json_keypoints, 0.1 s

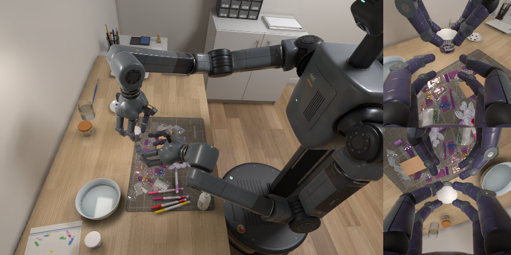R 744 6 184, 2 0 -100, 45 89 1, 18, tips 24 -17 175, 22 20 175, -22 21 175, -22 -20 175. L 695 39 132, 72 -51 -47, -58 -81 0, 52, tips 22 35 176, 22 -36 176, -22 -35 176, -22 36 176. Camera 624 567 834, -11 -66 -74, -99 6 10
{"right": {"points": [741.4, 6.0, 304.1, 735.2, -11.0, 183.9, 752.4, 23.1, 184.3], "thumb": [24.1, -17.1, 174.8], "index": [22.1, 20.3, 175.1], "middle": [-22.1, 20.8, 174.8], "ring": [-22.1, -20.4, 174.5]}, "left": {"points": [608.9, 100.8, 189.2, 674.2, 10.3, 132.3, 715.9, 68.6, 132.6], "thumb": [22.3, 35.2, 176.3], "index": [22.1, -35.7, 176.0], "middle": [-22.1, -35.3, 175.8], "ring": [-22.1, 36.1, 175.9]}}

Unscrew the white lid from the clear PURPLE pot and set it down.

{"right": {"points": [718.4, 23.4, 305.9, 714.0, 13.0, 185.8, 724.5, 34.0, 185.9], "thumb": [22.3, 10.3, 160.9], "index": [22.1, -19.5, 153.9], "middle": [-22.1, -18.6, 153.6], "ring": [-22.1, 18.1, 154.7]}, "left": {"points": [609.1, 100.6, 189.1, 674.3, 10.1, 132.2, 716.1, 68.7, 132.5], "index": [22.1, -36.0, 176.1], "middle": [-22.1, -35.2, 175.9], "ring": [-22.1, 36.1, 176.0]}}
